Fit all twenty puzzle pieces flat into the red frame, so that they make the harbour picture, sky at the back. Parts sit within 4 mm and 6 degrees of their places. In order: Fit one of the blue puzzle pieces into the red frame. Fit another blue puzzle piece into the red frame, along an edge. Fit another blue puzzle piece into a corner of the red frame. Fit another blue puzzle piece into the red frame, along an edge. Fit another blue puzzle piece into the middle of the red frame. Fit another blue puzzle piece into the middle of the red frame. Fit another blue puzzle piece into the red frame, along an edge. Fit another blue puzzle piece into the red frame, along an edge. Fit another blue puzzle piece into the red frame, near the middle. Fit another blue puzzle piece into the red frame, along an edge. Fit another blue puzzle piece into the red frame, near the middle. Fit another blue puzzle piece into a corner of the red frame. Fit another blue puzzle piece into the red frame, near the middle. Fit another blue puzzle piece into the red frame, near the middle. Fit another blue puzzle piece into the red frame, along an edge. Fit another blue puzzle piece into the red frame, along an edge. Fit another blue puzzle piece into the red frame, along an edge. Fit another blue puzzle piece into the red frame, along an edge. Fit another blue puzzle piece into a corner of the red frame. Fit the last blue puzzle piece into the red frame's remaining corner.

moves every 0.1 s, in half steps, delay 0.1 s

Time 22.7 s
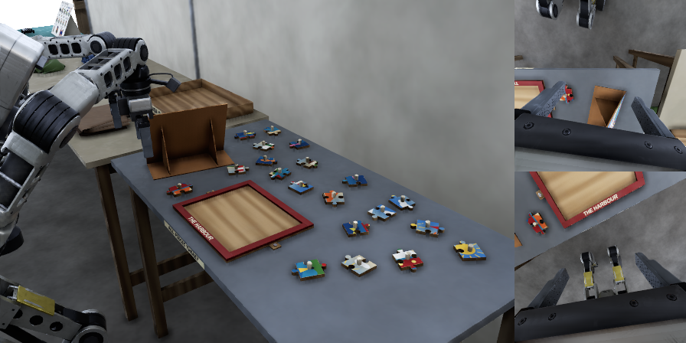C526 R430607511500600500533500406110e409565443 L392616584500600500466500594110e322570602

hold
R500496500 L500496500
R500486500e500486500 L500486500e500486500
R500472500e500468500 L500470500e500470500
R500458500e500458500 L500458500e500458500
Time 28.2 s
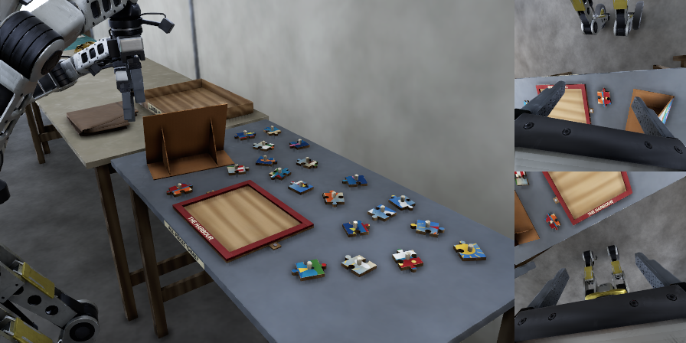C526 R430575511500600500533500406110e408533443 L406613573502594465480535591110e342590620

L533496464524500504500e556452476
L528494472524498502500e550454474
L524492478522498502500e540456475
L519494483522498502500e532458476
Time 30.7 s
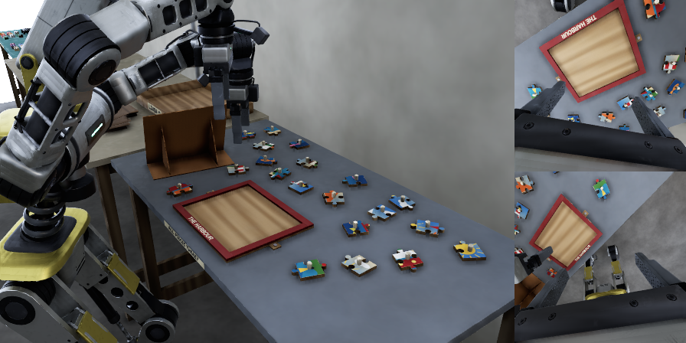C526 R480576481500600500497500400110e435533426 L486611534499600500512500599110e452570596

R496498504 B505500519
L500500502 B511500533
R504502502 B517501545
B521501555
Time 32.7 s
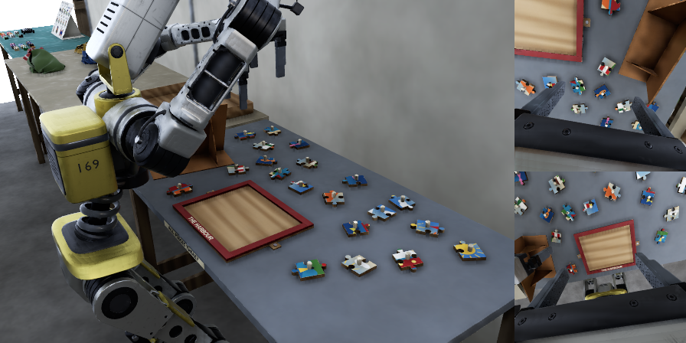C526 R502575548500600500553500415110e496533477 L478610596500600500455500589110e416570628

R515524489500500502460
R530550478498500504460
R548574467496500506460
R557590462495500508460e540536469
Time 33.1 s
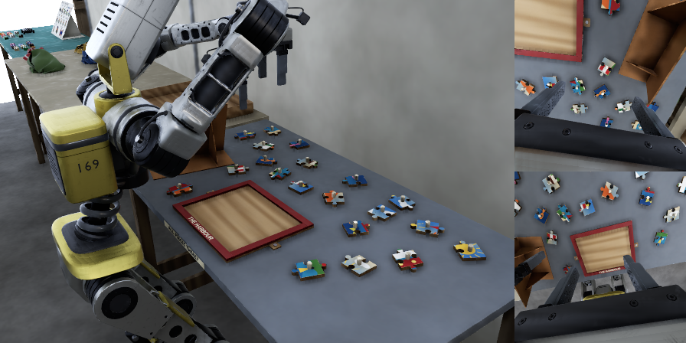C526 R506583545498600499553500415065e499535475 L478610596500600500455500589110e415570628

R561598458495500508500e541540467
R561598456496500506500e540544469
R561598456496500506500e538548473
R561598456495500508500e534550478
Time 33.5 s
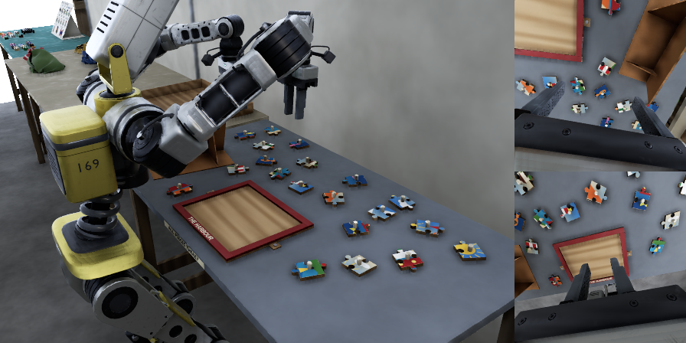C526 R520604536493600495553500415034e508544468 L478610596500600500455500589110e415570628

R561598456495500508500
R561598456495500508500e537566481
R561598456496500506500e535570485
R563598458496500506500e531576486
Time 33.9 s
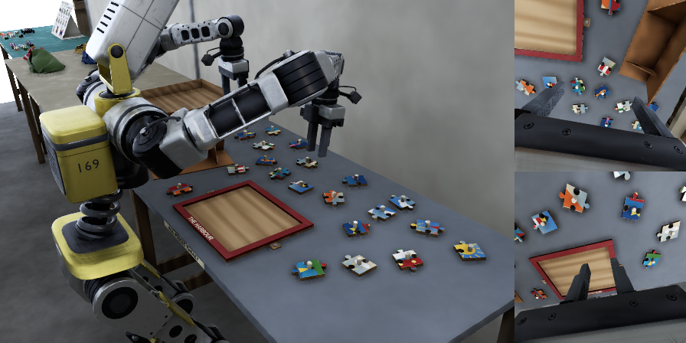C526 R533626526486599492553500415034e516557463 L478610596500600500455500589110e415570628

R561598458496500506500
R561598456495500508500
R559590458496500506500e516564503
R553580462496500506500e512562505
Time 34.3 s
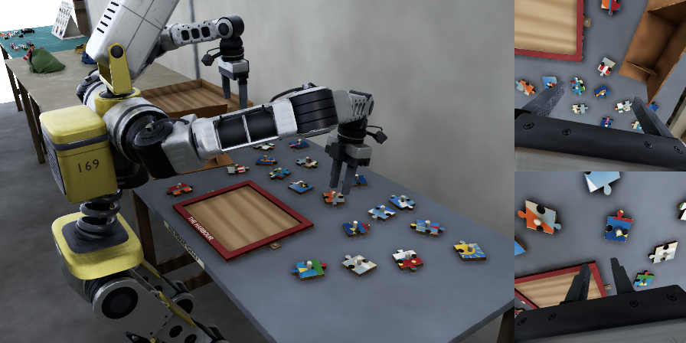C526 R546647516481597489553501415034e522572462 L478610596500600500455500589110e415570628

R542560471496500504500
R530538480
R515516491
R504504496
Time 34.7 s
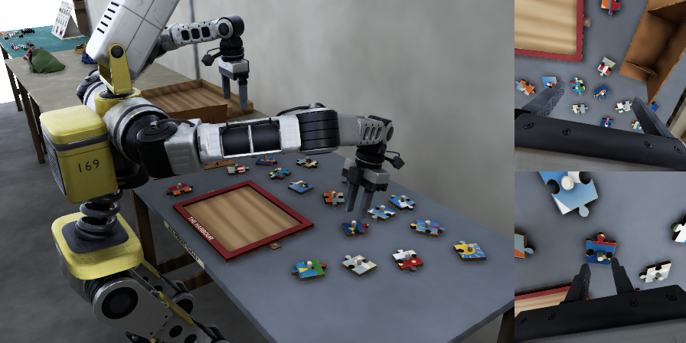C526 R554659510478597486553500415034e524582464 L478610596500600500455500589110e415570628

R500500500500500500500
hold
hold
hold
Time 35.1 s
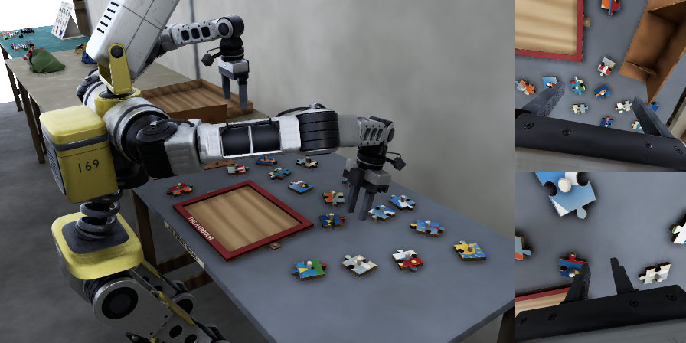C526 R554659510478597486553500415034e524583464 L478610596500600500455500589110e415570628

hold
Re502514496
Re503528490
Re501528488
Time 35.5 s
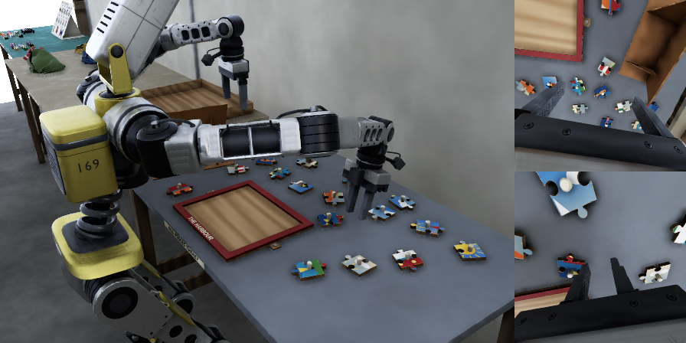C526 R554659510478597486553500415034e524584463 L478610596500600500455500589110e415570628

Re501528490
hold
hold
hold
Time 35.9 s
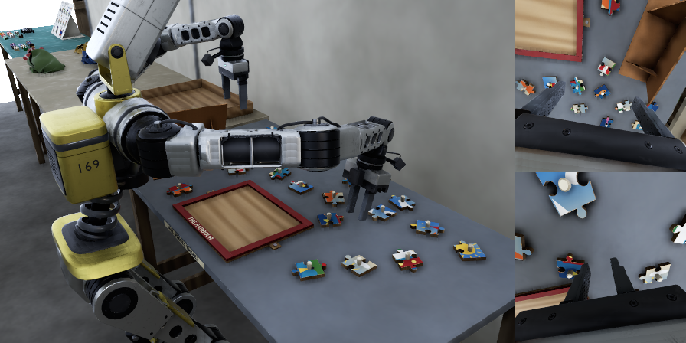C526 R554659510478597486553500415034e524589461 L478610596500600500455500589110e415570628

R481498515
R460498527
R443498538
R437500542
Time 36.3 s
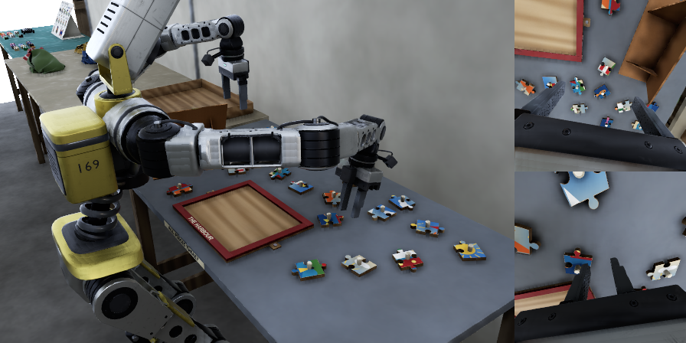C526 R549658514478597486553500415034e524589461 L478610596500600500455500589110e416570628

R447500536
R466502524
R483516511
R494530504
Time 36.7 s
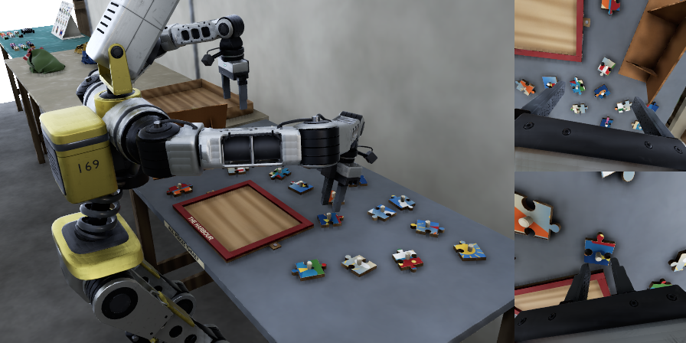C526 R539659521479597486553500415034e524589463 L478610596500600500455500589110e416570628

R500532500
R500524500
R500514500
R500508500500500500466
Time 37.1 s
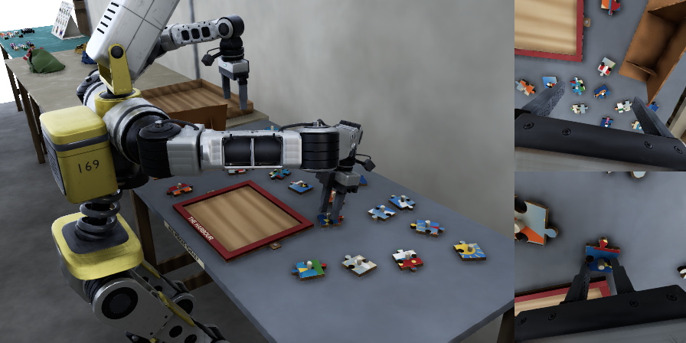C526 R539665521478597486553500415034e524592464 L478610596500600500455500589110e416570628

hold
hold
hold
R500496500 L502504502500502500460
